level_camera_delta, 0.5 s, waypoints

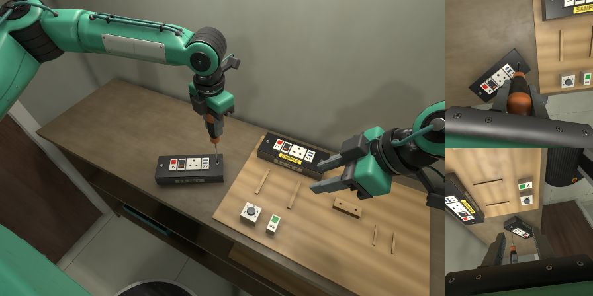R 176 391 258, -49 83 27, -49 -1 -87, 46. L -41 432 446, 0 100 0, 66 0 -75, 29. Base. Camera 635, -3 76 65, 100 4 0

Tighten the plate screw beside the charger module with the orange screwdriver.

R500500500 L499504500500623500490 B500500500
